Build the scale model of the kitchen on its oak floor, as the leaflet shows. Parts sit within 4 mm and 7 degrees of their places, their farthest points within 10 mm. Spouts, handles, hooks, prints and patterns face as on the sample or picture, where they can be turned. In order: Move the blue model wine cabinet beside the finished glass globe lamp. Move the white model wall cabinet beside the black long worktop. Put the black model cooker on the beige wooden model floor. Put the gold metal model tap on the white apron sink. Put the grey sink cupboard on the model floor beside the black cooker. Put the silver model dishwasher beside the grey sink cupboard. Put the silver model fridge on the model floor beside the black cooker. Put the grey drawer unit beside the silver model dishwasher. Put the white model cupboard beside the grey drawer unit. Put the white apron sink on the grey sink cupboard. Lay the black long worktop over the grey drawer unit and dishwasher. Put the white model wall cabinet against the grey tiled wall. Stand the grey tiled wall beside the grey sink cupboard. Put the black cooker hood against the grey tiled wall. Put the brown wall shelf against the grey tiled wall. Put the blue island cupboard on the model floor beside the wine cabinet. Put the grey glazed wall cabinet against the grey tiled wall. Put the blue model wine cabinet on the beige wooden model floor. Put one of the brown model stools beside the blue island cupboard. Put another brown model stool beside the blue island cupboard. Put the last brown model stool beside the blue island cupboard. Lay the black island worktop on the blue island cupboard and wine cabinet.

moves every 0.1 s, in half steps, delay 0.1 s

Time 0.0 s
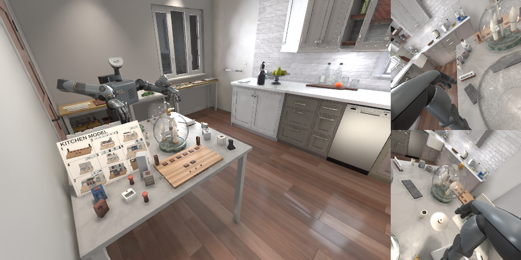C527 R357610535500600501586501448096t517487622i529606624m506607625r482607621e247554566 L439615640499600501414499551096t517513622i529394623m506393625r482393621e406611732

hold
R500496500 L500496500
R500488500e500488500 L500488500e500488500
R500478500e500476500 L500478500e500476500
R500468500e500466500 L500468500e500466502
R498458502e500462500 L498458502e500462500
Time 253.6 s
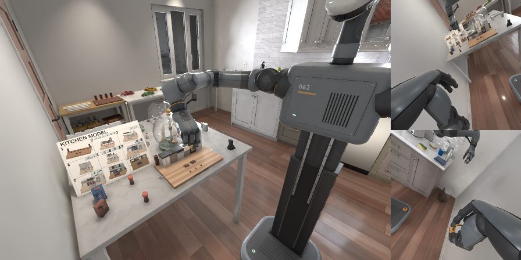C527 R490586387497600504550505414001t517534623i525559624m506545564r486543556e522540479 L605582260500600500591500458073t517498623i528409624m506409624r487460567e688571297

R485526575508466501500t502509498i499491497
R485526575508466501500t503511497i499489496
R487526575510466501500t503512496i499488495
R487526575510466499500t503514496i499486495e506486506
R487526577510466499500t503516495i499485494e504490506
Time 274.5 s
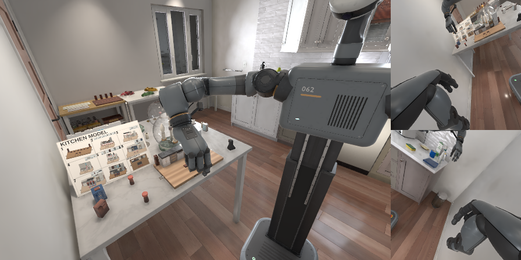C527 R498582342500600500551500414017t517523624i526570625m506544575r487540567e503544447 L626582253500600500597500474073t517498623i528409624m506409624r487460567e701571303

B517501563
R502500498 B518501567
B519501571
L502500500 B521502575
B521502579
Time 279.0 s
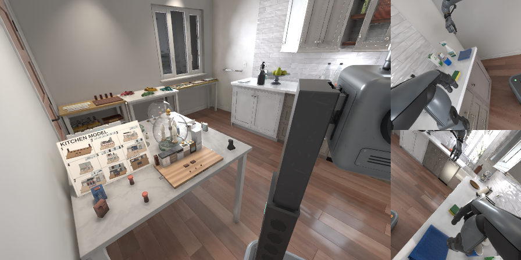C527 R696582249500600500574500567017t517523624i526570625m506544575r487540567e592545232 L757582393500600500506500600073t517498623i528409624m506409624r487460567e692571456

R498498502 B473498582
L498500502 B472497584
B471497587
B470496588
B469496588
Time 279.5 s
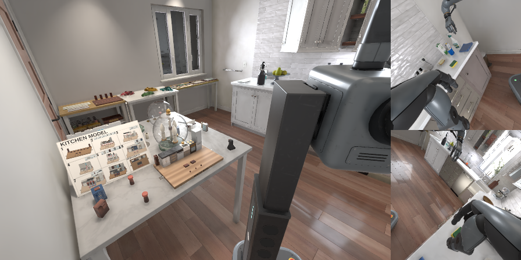C527 R709582278500600500555500583017t517523624i526570625m506544575r487540567e615545237 L733582433500600500481500598073t517498623i528409624m506409624r487460567e649571480

B469496588
B469496587
R500500498 B468496588
B467496588
B467496587
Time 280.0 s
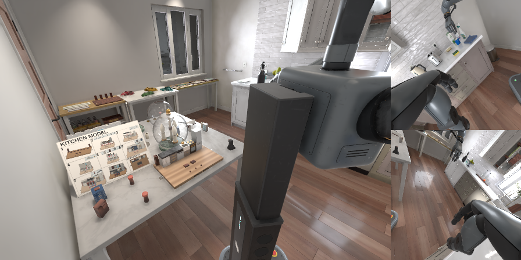C527 R715582323500600500522500597017t517523624i526570625m506544575r487540567e639545251 L683582476500600500448500585073t517498623i528409624m506409624r487460567e593571491

B468496586
B468496586
B468496585
B468496583
B468496580
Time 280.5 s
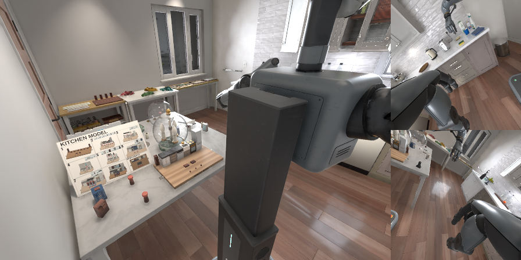C527 R705582366500600499489501599017t517523624i526570625m506544575r487540567e658545272 L624582499500600499422500563073t517498623i528409624m506409624r487460567e534571483

B469496579
B470496579
B470496577
B471496574
L502498498 B472496571
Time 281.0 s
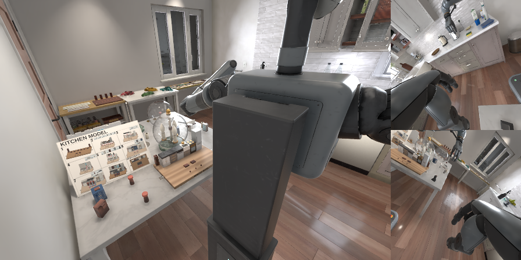C527 R683582400500600500458501591017t517523624i526570625m506544575r487540567e668545296 L563582501500600499406500535073t517498623i528409624m506409624r487460567e484571458

B473496569
R502500498 B474497566
B475497562
L502500500 B476497558
B477497555
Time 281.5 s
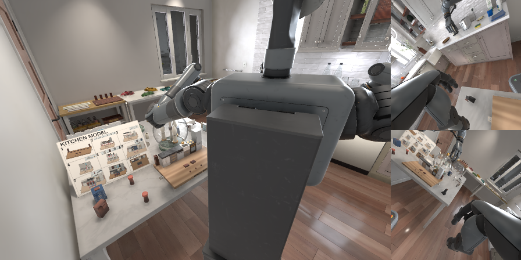C527 R655582424500600500434501575017t517523624i526570625m506544575r487540567e670545320 L512582487500600500400500507073t517498623i528409624m506409624r487460567e448571423

B479497551
R502500498 B480498547
B482498543
L504500500 B483498540
B485498538
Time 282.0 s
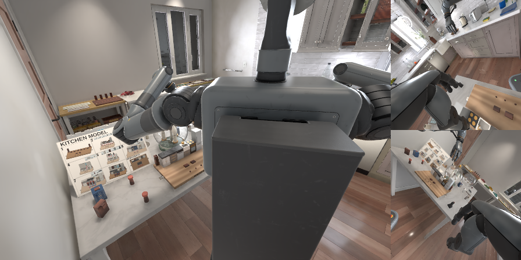C527 R632582435501600500420501560017t517523624i526570625m506544575r487540567e667545337 L479582468500600500401500487073t517498623i528409624m506409624r487460567e428571390

B486498534
B488498530
B489498525
L502500502 B491498521
B493499517
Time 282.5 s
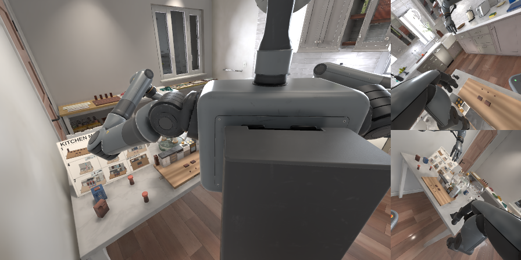C527 R612582440501600500412501547017t517523624i526570625m506544575r487540567e663545348 L456582449500600500404500472073t517498623i528409624m506409624r487460567e419571367

R504500500 B495499514
L502500502 B496499511
B498499507
hold
hold
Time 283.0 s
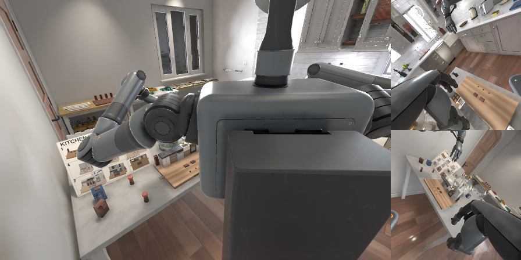C527 R607582441500600500410500543017t517523624i526570625m506544575r487540567e661544351 L451582443500600500405500467073t517498623i528409624m506409624r487460567e417571359

hold
hold
hold
hold
hold
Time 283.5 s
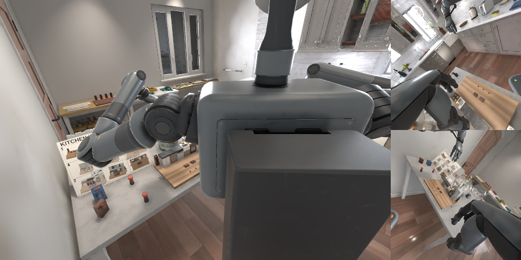C527 R607582441500600500410500543017t517523624i526570625m506544575r487540567e661544351 L451582443500600500405500467073t517498623i528409624m506409624r487460567e416571359

hold
hold
B500500500
hold
hold
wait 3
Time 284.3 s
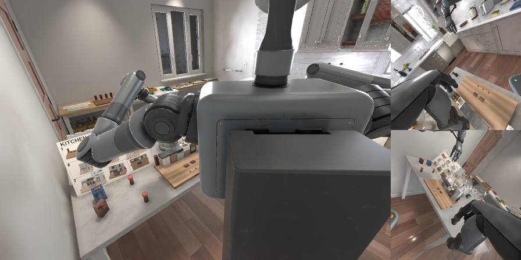C527 R606582441500600500409500543017t517523624i526570625m506544575r487540567e661544351 L450582442500600500406500467073t517498623i528409624m506409624r487460567e416571358

B503500502
B509500508
B518500518
B526501531
R499504510 L499504508 B534502544
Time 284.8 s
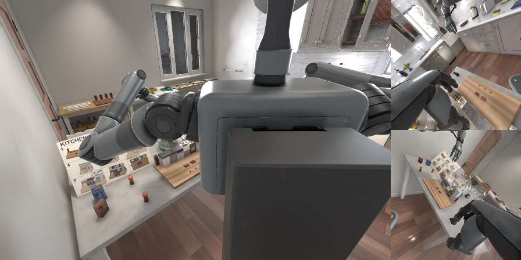C527 R607581444500600500409500542017t517523624i526570625m506544575r487540567e661544356 L450582445500600500406500467073t517498623i528409624m506409624r487460567e417571362

B541503553
B547504557
R494500504 L494502502 B553505560
B558505562
B562506563
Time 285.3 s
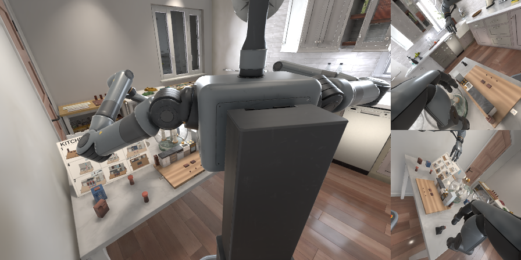C527 R586582478500600500404500527017t517523624i526570625m506544575r487540567e655545400 L432582454500600500412500452073t517498623i528409624m506409624r487460567e412571365

B566506565
B568507566
L496502500 B569507564
B568507561
B566506557
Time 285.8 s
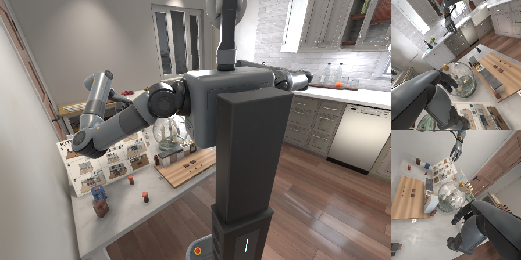C527 R540582527500600500400500500017t517523624i526570625m506544575r487540567e631545463 L398582461500600500429500430073t517498623i528409624m506409624r487460567e404571370

B564506554
R502498496 B561505551
B556505547
L500500498 B551504542
R502498496 B545503537
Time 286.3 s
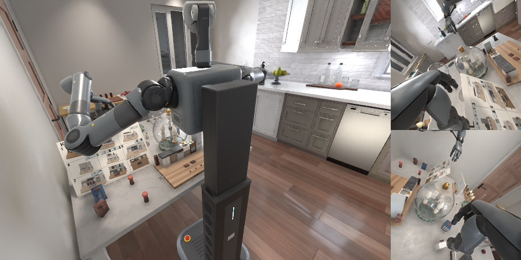C527 R498582555500600500402500480017t517523624i526570625m506544575r487540567e596545515 L372582462500600500444500417073t517498623i528409624m506409624r487460567e396571374

L502498496 B538503529
B531502523
B523502514
R506498498 L506496498 B514502505
B506501499
